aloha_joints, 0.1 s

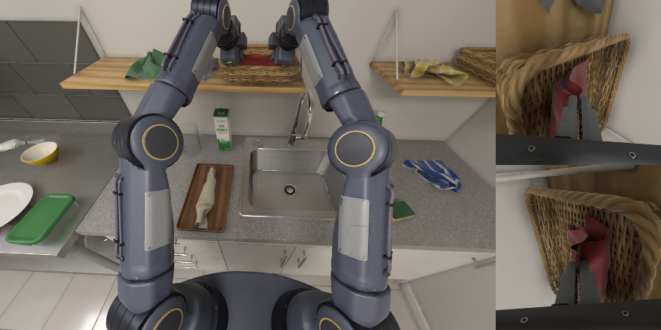R joints -22 49 16 21 -37 64 -77, 735 -50 490, 79 21 -58, -59 0 -80, 3. L joints -22 47 7 24 -28 62 -78, 733 65 489, 78 -20 -59, 60 1 80, 3. Torso joints 591. Base. Head 3 48. Camera 53 4 693, 67 3 -74, 5 -100 0
[-0.388, 0.813, 0.117, 0.425, -0.486, 1.086, -1.366, 0.03, -0.379, 0.858, 0.287, 0.368, -0.654, 1.120, -1.343, 0.02, 0.591, 0.000, 0.000, 0.000, 0.052, 0.835]

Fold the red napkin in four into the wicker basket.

[-0.388, 0.801, 0.117, 0.448, -0.479, 1.124, -1.357, 0.03, -0.375, 0.841, 0.287, 0.400, -0.644, 1.156, -1.328, 0.00, 0.591, 0.000, 0.000, 0.000, 0.051, 0.834]
